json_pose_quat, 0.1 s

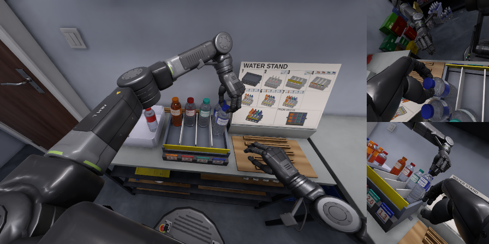R 387 -133 151, 52 49 -71, 52 48 71, 16, tips 15 31 124, 24 62 126, 6 62 126, -10 40 66, -21 39 60. L 518 -8 242, 0 0 -100, 59 81 0, 22, tips 12 -29 124, 23 -65 125, 7 -68 126, -10 -43 56, -22 -42 51. Base. Head 19 45. Camera 96 24 586, 63 23 -74, 32 -95 -2
{"right": {"position": [0.387, -0.133, 0.151], "rotation": [0.151, 0.370, 0.846, 0.352], "gripper": 0.016, "thumb": [0.015, 0.031, 0.124], "index": [0.024, 0.062, 0.126], "middle": [0.006, 0.062, 0.126], "ring": [-0.010, 0.040, 0.066], "little": [-0.021, 0.039, 0.060]}, "left": {"position": [0.518, -0.008, 0.242], "rotation": [0.002, -0.309, -0.951, -0.001], "gripper": 0.022, "thumb": [0.012, -0.029, 0.124], "index": [0.023, -0.065, 0.125], "middle": [0.007, -0.068, 0.126], "ring": [-0.010, -0.043, 0.056], "little": [-0.022, -0.042, 0.051]}, "base": [0.000, 0.000, 0.000], "head": [0.326, 0.783]}

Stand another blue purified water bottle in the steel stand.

{"right": {"position": [0.387, -0.133, 0.150], "little": [-0.021, 0.040, 0.060]}, "left": {"position": [0.519, -0.008, 0.236], "rotation": [0.002, -0.308, -0.951, -0.001], "gripper": 0.007, "thumb": [0.016, -0.058, 0.113], "index": [0.021, -0.051, 0.120], "middle": [0.006, -0.051, 0.119], "ring": [-0.010, -0.043, 0.055]}}
